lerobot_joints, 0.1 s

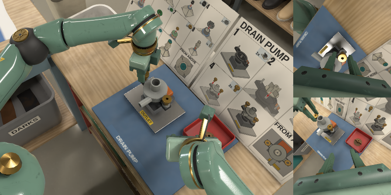R joints 121 50 -86 127 -120 85 20, 512 -118 198, 44 33 -84, 60 -80 0, 50. L joints 112 18 -86 67 -128 120 116, 635 115 137, 0 -1 -100, 95 32 -1, 36. Torso joints 180. Base. Camera 255 -184 831, 40 30 -87, 62 -78 2
{"right_j1.pos": 120.9, "right_j2.pos": 49.7, "right_j3.pos": -86.4, "right_j4.pos": 127.2, "right_j5.pos": -120.4, "right_j6.pos": 84.6, "right_j7.pos": 20.0, "right_grip.pos": 45, "left_j1.pos": 111.7, "left_j2.pos": 18.3, "left_j3.pos": -85.6, "left_j4.pos": 66.5, "left_j5.pos": -127.9, "left_j6.pos": 119.8, "left_j7.pos": 116.3, "left_grip.pos": 33, "t1.pos": 179.9, "forward.pos": 0.0, "left.pos": 0.0, "turn_left.pos": 0.0}

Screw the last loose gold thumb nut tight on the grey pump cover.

{"right_j1.pos": 120.9, "right_j2.pos": 49.7, "right_j3.pos": -86.4, "right_j4.pos": 127.2, "right_j5.pos": -120.4, "right_j6.pos": 84.6, "right_j7.pos": 20.0, "right_grip.pos": 45, "left_j1.pos": 110.0, "left_j2.pos": 18.1, "left_j3.pos": -82.6, "left_j4.pos": 66.5, "left_j5.pos": -132.0, "left_j6.pos": 122.6, "left_j7.pos": 142.3, "left_grip.pos": 33, "t1.pos": 179.9, "forward.pos": 0.0, "left.pos": 0.0, "turn_left.pos": 0.0}
